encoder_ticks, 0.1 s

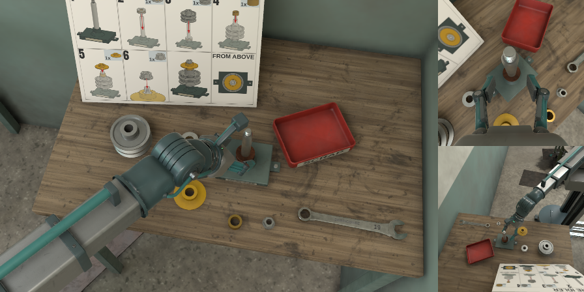R joints -53 83 89 89 -3 -45 5, 518 616 87, 40 48 -78, 76 -64 0, 62. Torso joints 654. Base. Camera 548 203 1008, -7 42 -91, 99 17 0
1441,2992,89,89,2015,1539,2103,62,654,0,0,2048

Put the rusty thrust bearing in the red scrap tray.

1442,2972,98,98,2008,1565,2110,62,654,0,0,2048
